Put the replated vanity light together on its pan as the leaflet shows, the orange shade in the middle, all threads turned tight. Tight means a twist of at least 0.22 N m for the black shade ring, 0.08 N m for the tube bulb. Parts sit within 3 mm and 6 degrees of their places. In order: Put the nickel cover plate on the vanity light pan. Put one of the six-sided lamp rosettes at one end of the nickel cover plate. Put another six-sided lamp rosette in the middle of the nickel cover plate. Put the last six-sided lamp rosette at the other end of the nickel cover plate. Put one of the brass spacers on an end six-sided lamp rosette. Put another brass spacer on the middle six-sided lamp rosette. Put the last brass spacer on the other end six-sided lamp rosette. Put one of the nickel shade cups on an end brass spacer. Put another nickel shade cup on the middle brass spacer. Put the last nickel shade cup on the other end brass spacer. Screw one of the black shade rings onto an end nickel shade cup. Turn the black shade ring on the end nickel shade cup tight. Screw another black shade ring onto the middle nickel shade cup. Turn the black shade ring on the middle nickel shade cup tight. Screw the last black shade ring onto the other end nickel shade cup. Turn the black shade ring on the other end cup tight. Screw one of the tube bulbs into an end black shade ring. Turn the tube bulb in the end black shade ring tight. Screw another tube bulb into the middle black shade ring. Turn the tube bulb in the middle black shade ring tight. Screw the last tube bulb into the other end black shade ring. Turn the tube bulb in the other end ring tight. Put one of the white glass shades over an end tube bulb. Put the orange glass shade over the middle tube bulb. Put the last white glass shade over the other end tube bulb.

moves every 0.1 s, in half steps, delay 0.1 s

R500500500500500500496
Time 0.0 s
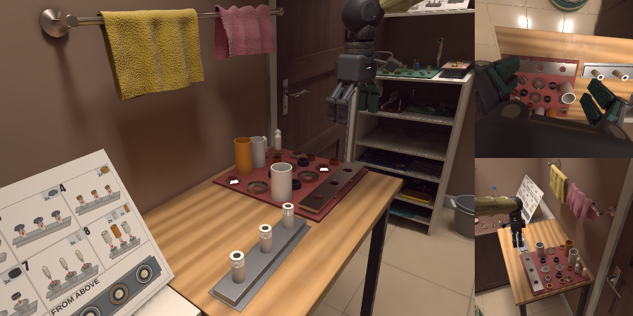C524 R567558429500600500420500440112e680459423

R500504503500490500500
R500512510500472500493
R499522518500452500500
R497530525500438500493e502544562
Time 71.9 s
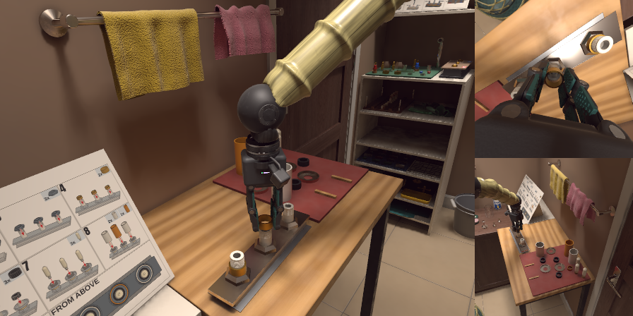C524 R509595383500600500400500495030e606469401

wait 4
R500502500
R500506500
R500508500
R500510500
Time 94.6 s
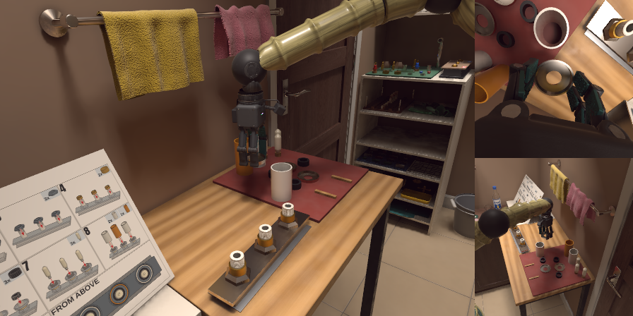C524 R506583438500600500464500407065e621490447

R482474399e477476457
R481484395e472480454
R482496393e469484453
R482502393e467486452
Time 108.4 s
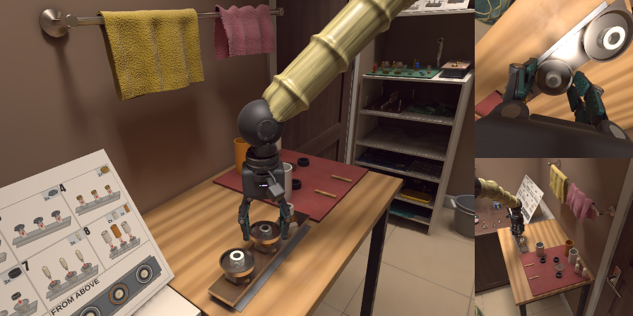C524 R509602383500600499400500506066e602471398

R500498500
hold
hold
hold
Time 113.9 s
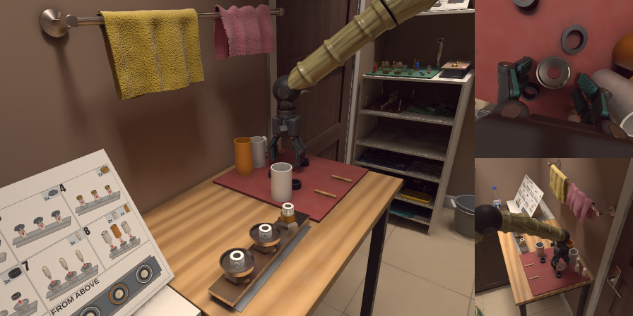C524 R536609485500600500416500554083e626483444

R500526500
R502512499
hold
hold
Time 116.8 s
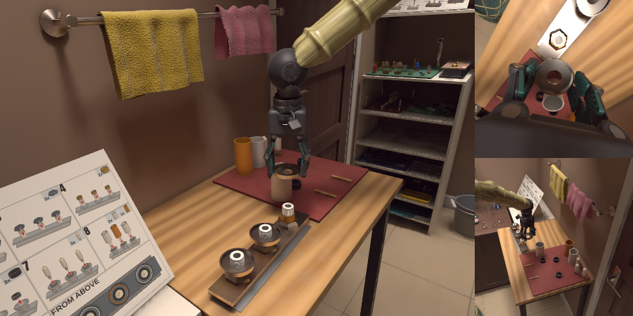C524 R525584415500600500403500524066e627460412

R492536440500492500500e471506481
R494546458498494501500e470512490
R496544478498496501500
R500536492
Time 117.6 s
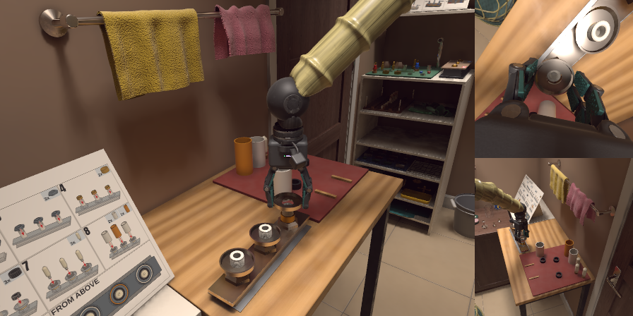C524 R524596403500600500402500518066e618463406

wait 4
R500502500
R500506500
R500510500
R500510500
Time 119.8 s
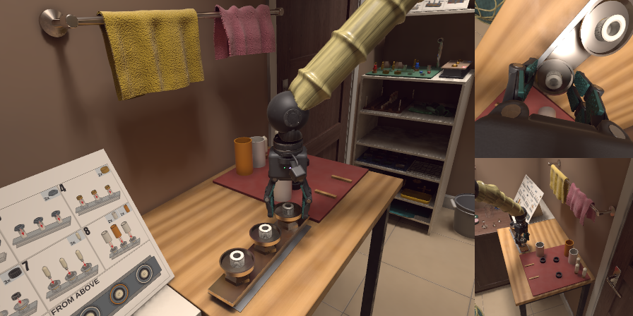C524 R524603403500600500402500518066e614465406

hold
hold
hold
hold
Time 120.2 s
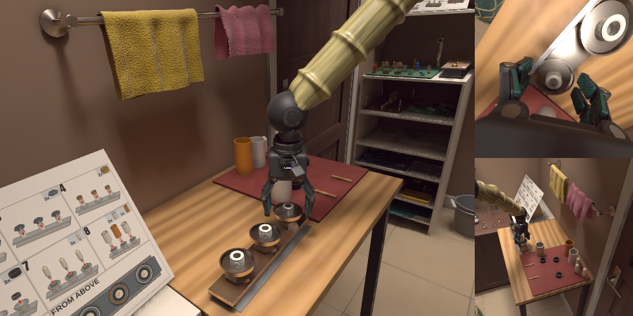C524 R524603403500600500402500518080e614466406

hold
R500476500500498500500e515494508
R500450506500494500500e529486512
R500432527500484500500e542486527
R500428550500472500493e548494548
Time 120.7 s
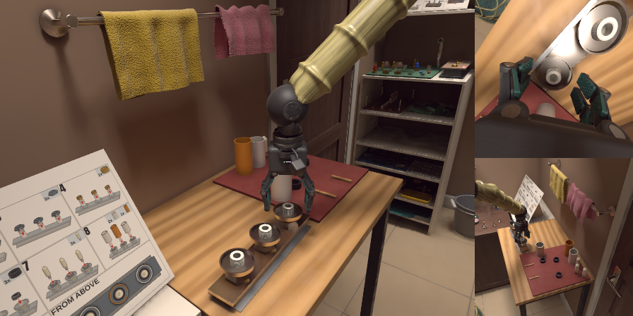C524 R524598404500600500401500516080e617464408

R500442575500460500500e546508570
R500460592500450500492e540522584
R500480598499446498500e533536588
R499492601499444498496e526544586
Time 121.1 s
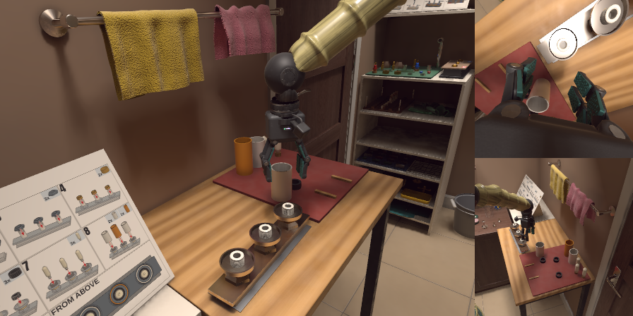C524 R524585419500600500401500487069e627465422

R500498604500442500500e525548584
R501502602500444500496e524548579
R501506600502444499500e519552571
R500512596502446499496
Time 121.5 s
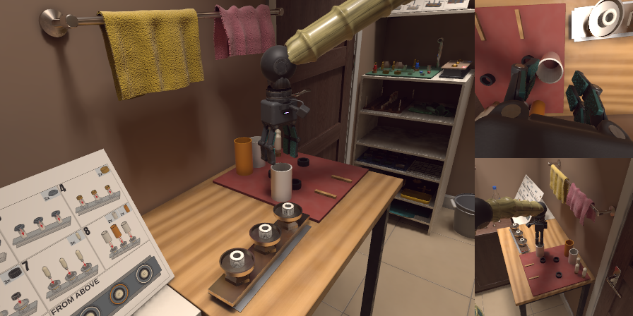C524 R524583442500600499416500446061e633476441

R500522590500448500500
R500528584500452500497
R501538573502460499500
R501548558502466501500e501546539
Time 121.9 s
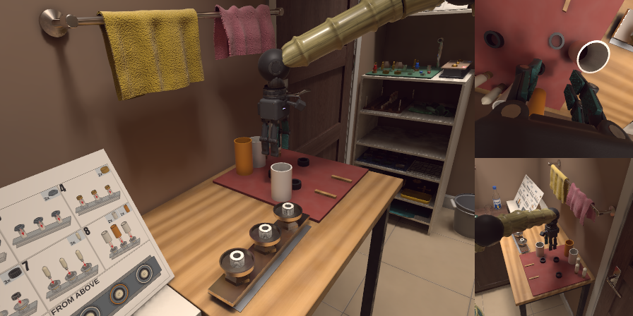C524 R524588462501600499444500417053e636487454

R499556540501476502500e498544534
R499558525500486500500e490534522
R499550511e489524512
R500538500502498501500
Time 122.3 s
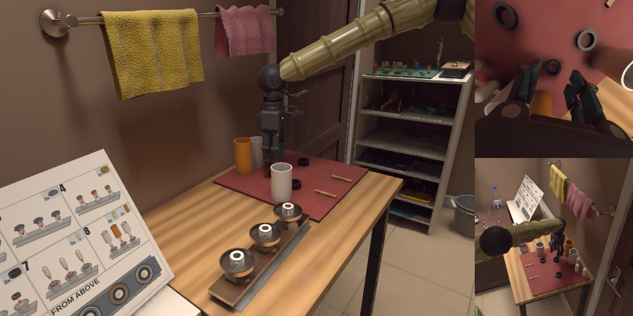C524 R524599472501600499461500408054e635497461

R501520498
R501504498500500500500
hold
hold
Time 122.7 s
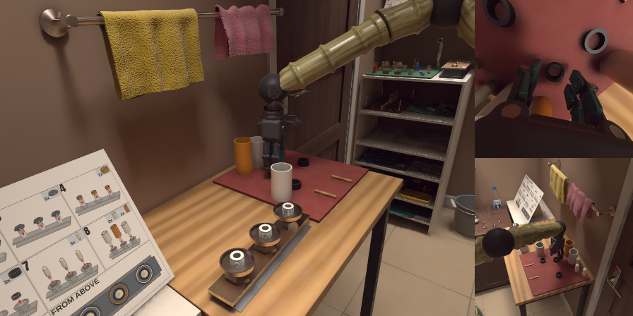C524 R524605473500600500462500408054e634499462

R499500498
hold
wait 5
R500514500
R499526498
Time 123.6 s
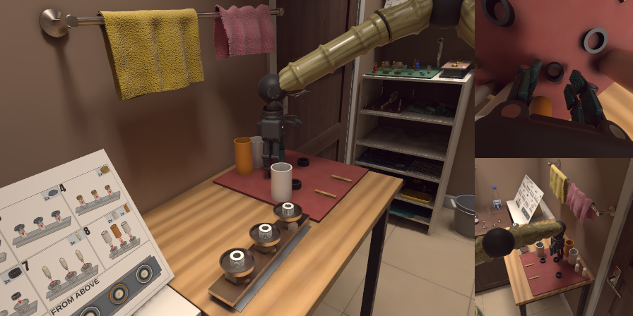C524 R524605472500600500462500408054e633499462

R499530498
R500524500
R500514500
hold
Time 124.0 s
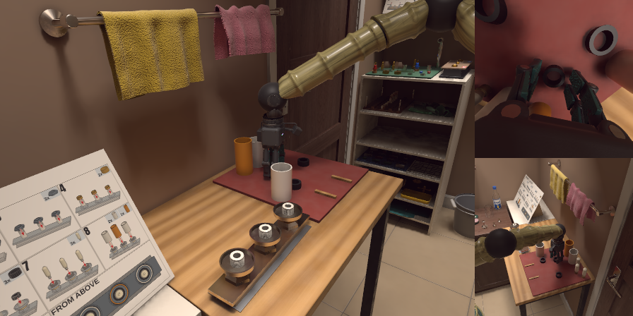C524 R524611472500600500462500408054e632501462

hold
R502498499500500500472
hold
R499500498
hold
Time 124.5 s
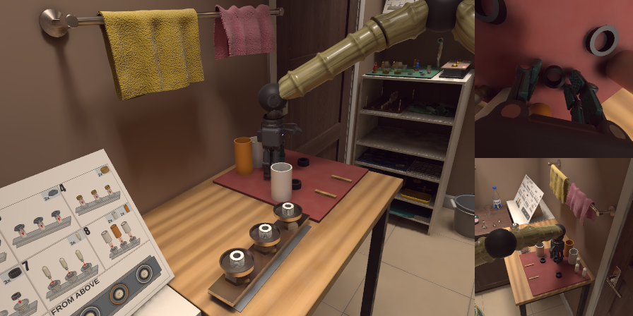C524 R524611472500600500462500408054e632501462

hold
hold
hold
hold
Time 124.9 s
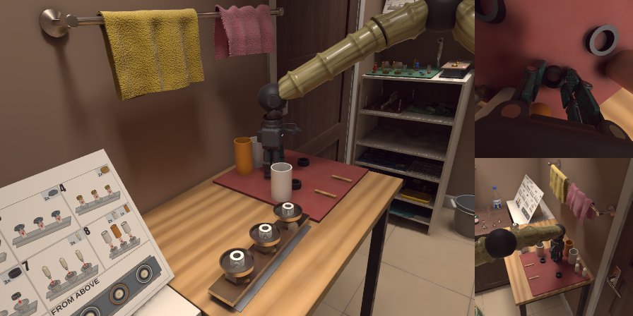C524 R524611472500600500462500408036e631501462

hold
hold
R500474500500498500500
R499446496500496500500e518482497
R495422483500488500500e520476492
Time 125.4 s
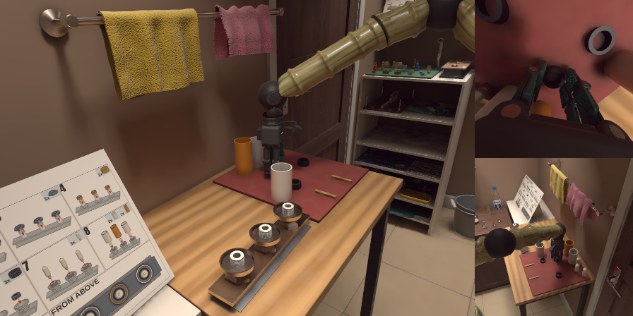C524 R524608472500600500463500407036e632500462

R491410469500478500500e517470487
R485416450500462500500e508472485
R480426433500448500500e500478485
R478446419499438498500e492488486
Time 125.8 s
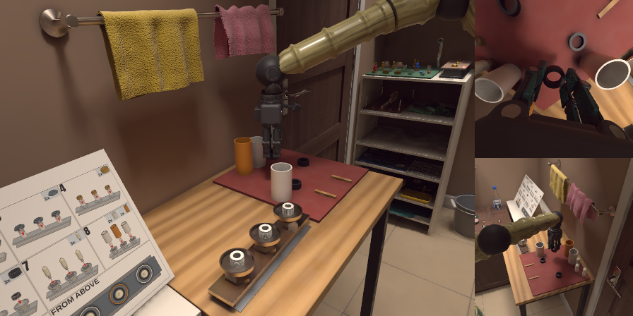C524 R521589464500600500485500401036e636494460

R474460414499432498500e484496488
R474476412500430500500e478502490
R475484409498428501500e474504489
R475492409498430501500e470508490
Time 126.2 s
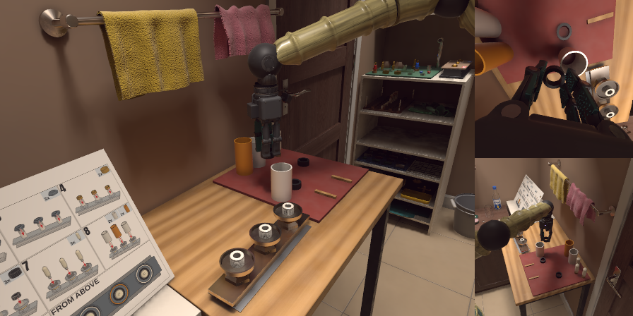C524 R516581445500600501537501407036e632493457

R475498409498430501500e466512491
R475504409500430500500e464516490
R475506409500430500500e461518489
R475508409498430499500e458518485
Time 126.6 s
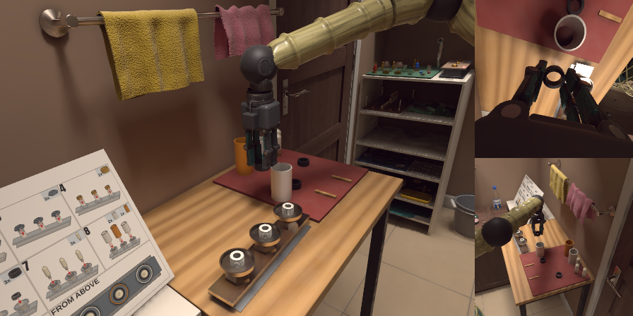C524 R511581425500600501579500439036e625495454

R475508409498428501500e456518484
R475508411500430500500e456520484
R475508409500430500500e452522481
R475510411498430501500
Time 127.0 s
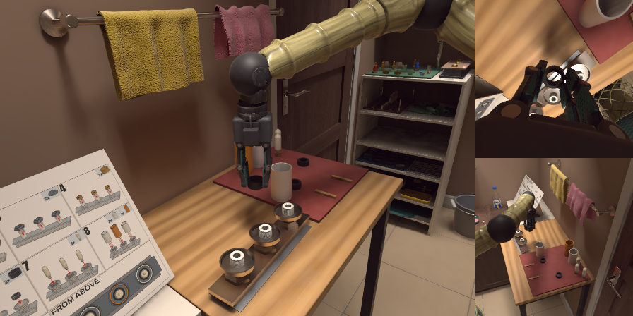C524 R505583405500600501599500489036e615499450

R475508409498428501500
R475508409498428501500e448524472
R475508409500430500500e447528470
R475510411500430500500e447528468
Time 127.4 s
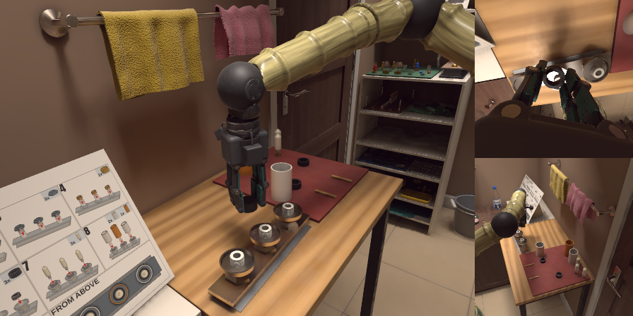C524 R500585385500600500590500543036e604503445

R476510413500430500500e448528466
R478516421498438501500
R482524434498450501500
R488528460500468500500
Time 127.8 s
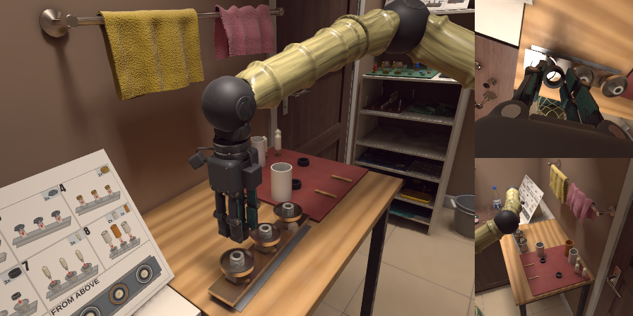C524 R495588367500600500559500581036e592509437

R494528479500484500500
R500518492498494501500
hold
hold
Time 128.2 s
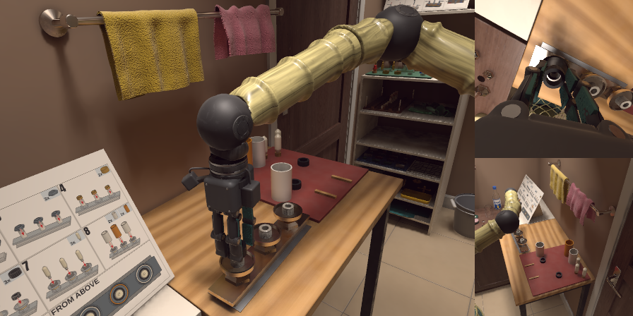C524 R493593363500600500549500587036e588513434

R500500500
hold
hold
hold
hold
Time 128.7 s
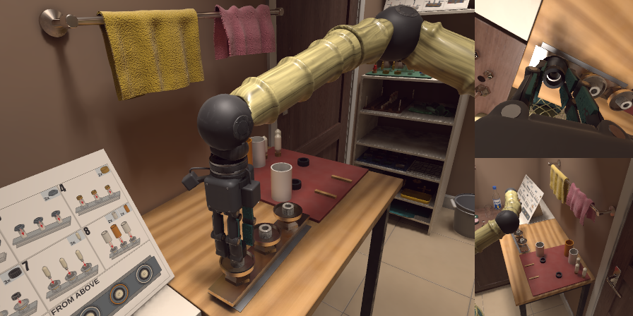C524 R493593363500600500549500587036e588513434

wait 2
R500500500
R502504499
R502508499
R500510500
R499510498e497510503
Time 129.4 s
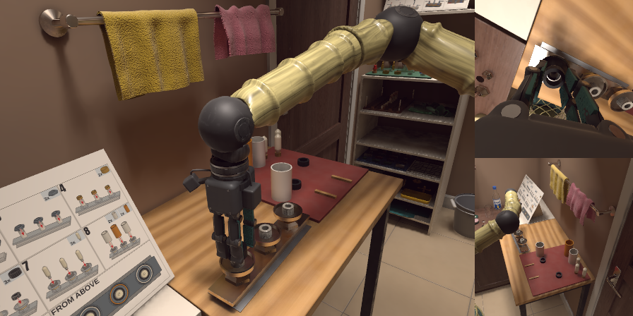C524 R494594363500600500549500587036e588513434

R499508498e497510503
R500508500
R500510500
R500510500
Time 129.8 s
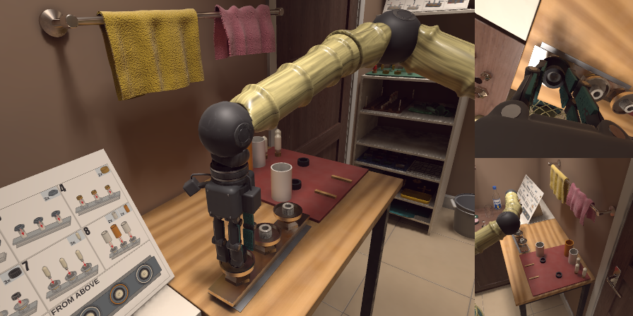C524 R494596363500600500549500587036e587515435

R500508500
R500508500
R500510500
R500512500
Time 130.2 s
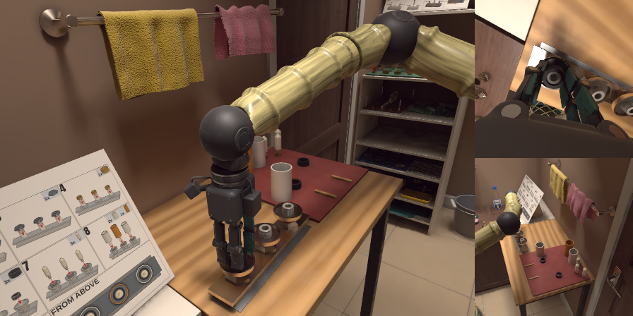C524 R494598363500600500549500587036e587515435

R500500500
hold
hold
hold
hold
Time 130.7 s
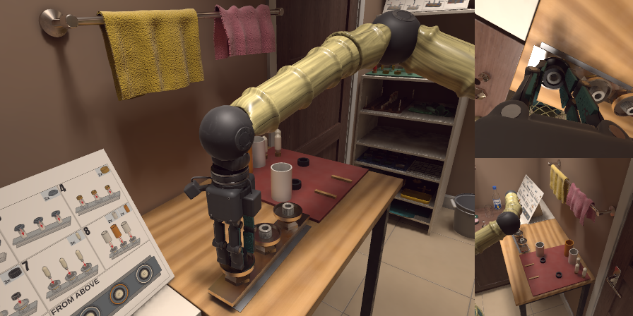C524 R494598363500600500549500587036e587515435

hold
R500502500500520500500
R500504500500546500500
R500504500500574500500e502476485
R500504500500594500500
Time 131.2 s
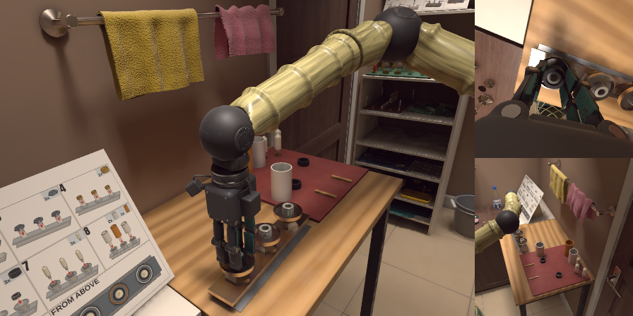C524 R494598363500600500563500578036e588513433

R500504500502604499500e505462474
R500504500502606499500
R500504500502608501500e507458467
R500504500502612499500
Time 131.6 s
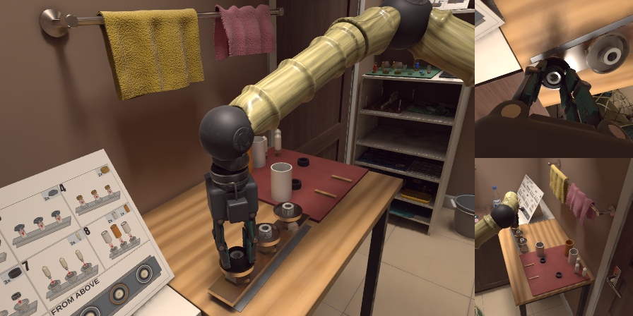C524 R494598363500600499599500514036e589505428

R500502500500612500500
R502502499502612499500e505452455
R502502499502612499500
R502502499502614499500e506452442
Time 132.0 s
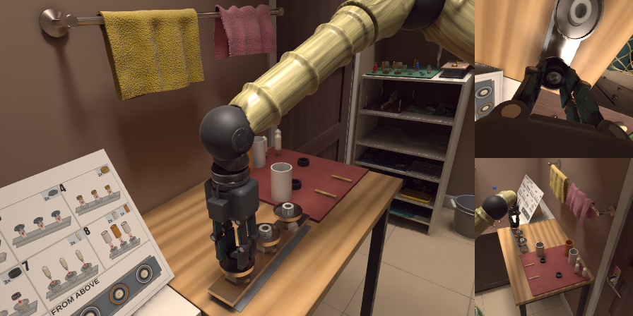C524 R494598363500600499575500434036e590495419

R502502499502616499500
R502502499502616499500e505454432
R501502498502616499500
R501500498502616499500
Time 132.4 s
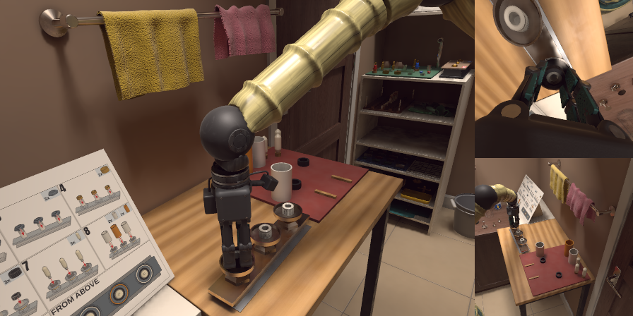C524 R494598363500600500497499400036e591485406

R501500498502618499500e504464417
R501500498502616499500
R502500499500610500500
R501500498502596499500
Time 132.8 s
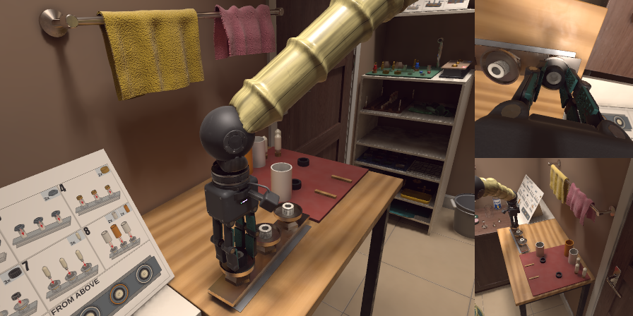C524 R494598363500600500420500440036e592477389

R499500498502590499500e501488439
R499498498502588499500e500496473
R500498500500586500500e500498492
R500498500500582500500e500498494
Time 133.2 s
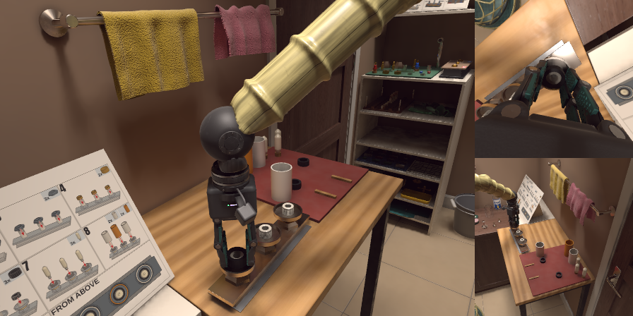C524 R494599363500600500400500507036e593474377

R499498498500570500500e501500502
R499498498500552500500e500502515
R499498498500530500500
hold
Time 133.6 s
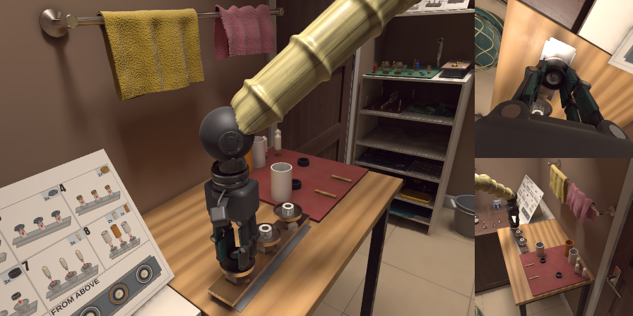C524 R494599363500600500418500557036e592474377

hold
R500500500500474500512e500506527
R501500502500446500500
R501500504500416500500
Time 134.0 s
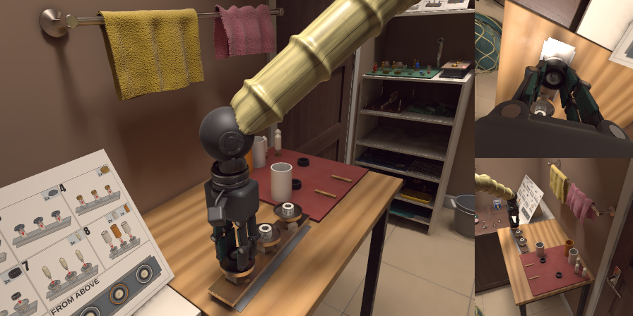C524 R494599363500600500416500554037e592474379

R502500501500394500500e498526582
R500500500499384498500
R500502500499384498500e494538583
R499502498500384500500
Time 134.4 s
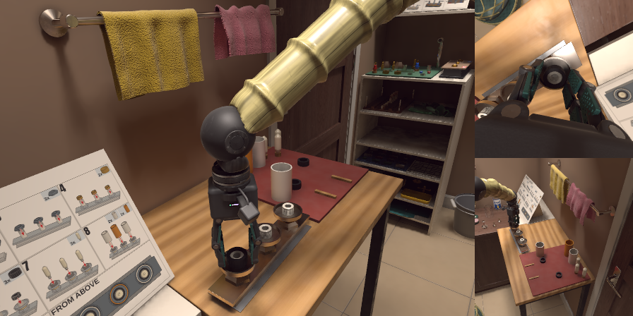C524 R494598363500600500402500482048e592479395

R500502500500384500500e495544575
R500500500499384498500
R500502500499384498500e492548565
R499502498500388500500
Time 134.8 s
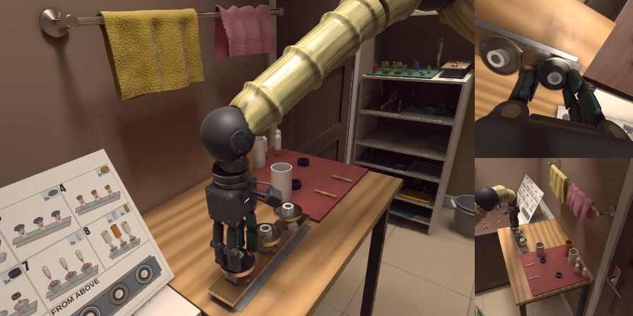C524 R494598363500600500453500412048e591489412

R499500498500390500500e495548552
R499500498499390498500
R500502500499392498500e494548543
R501502498500392500500
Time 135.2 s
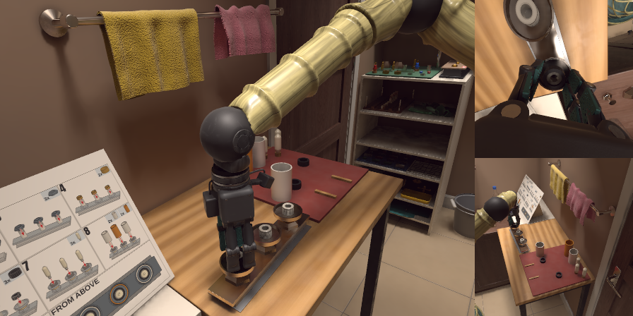C524 R494598363500600500536500407048e589499423

R502500499500394500500e494544535
R500500500500394500500
R498502501500394500500e493542527
R499500498499394498500
